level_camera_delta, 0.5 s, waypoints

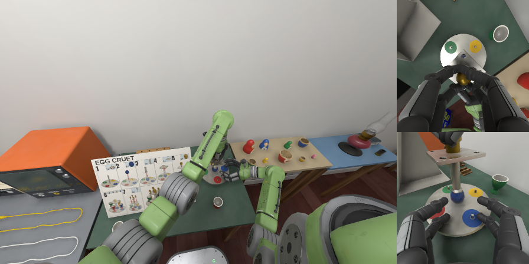R 152 691 414, -86 39 34, 37 0 93, 54, tips 18 -35 146, 18 35 146, -18 36 146, -18 -35 146. L 98 581 419, 0 100 0, 62 0 79, 0, tips 20 -1 143, 18 -8 148, -18 1 145, -18 9 148. Base. Camera 1533, 0 69 73, 100 0 0

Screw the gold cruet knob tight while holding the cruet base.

R500514497499499498501t500500500i500500500m500507501r500498501 L500501502500563500501t498481488i500542470m500531476r500457469 B500500500
